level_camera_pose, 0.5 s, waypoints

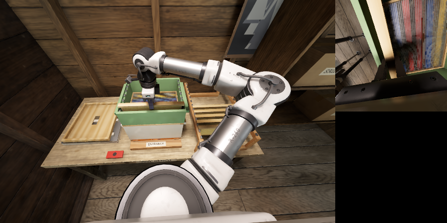R -80 399 392, 0 100 1, -5 -1 100, 21. Base. Camera 732, 0 76 66, 100 0 0
R480600348500600501495499600021 B500500500

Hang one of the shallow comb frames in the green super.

R480605348500600501494499600000
